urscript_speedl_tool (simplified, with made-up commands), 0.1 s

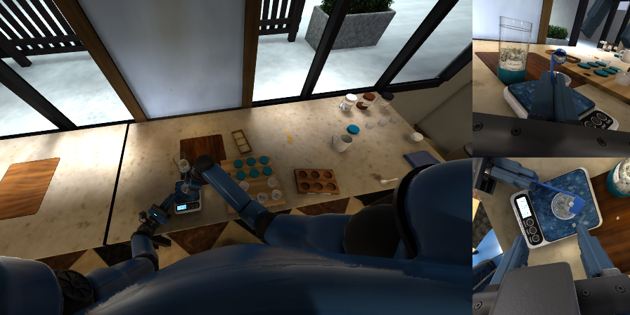R -213 764 328, -42 91 0, 0 1 100, 66. L -320 838 300, 52 -8 85, 85 -2 -52, 6. Base. Head -10 57. Camera 922, 0 84 54, 100 0 0

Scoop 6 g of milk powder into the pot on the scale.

right: speedl(in_tool([0.000, 0.000, 0.000, 0.00, 0.00, 0.00]), a=5)
right: rq_move(76)
left: speedl(in_tool([0.005, -0.004, -0.061, 0.00, 0.00, 0.00]), a=5)
left: rq_move(255)
set_base([0.000, 0.000, 0.00])
set_head([0.00, 0.00])
